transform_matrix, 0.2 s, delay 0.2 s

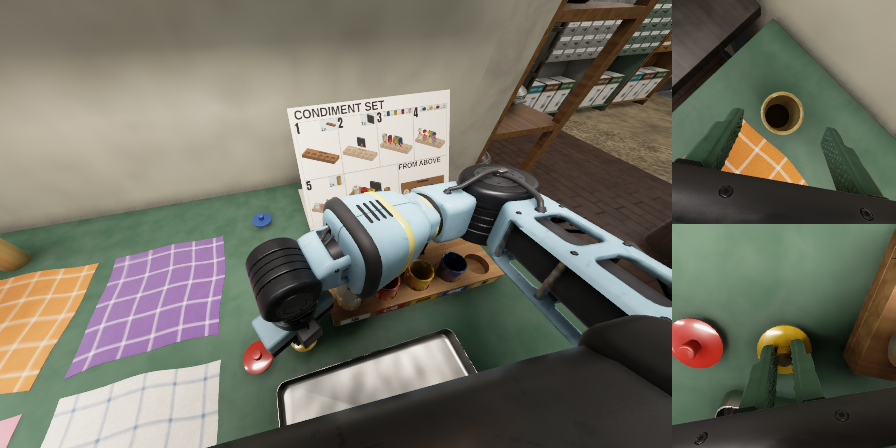R 341 18 25, 1 1 -100, 49 -87 0, 15. L 630 656 150, 38 28 -88, 59 -81 0, 75. Base. Head -12 48. Camera 206 -16 463, 65 -14 -74, -21 -98 0
right matrix: 0.874 0.485 0.007 0.341 0.485 -0.874 0.007 0.018 0.010 -0.003 -1.000 0.025; gripper: 0.015
left matrix: 0.717 0.587 0.376 0.630 0.519 -0.809 0.275 0.656 0.466 -0.002 -0.885 0.150; gripper: 0.075
base: 0.000 0.000 0.000
head: -0.209 0.840

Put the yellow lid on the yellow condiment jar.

right matrix: 0.874 0.485 0.007 0.341 0.485 -0.874 0.005 0.018 0.009 -0.001 -1.000 0.035; gripper: 0.012
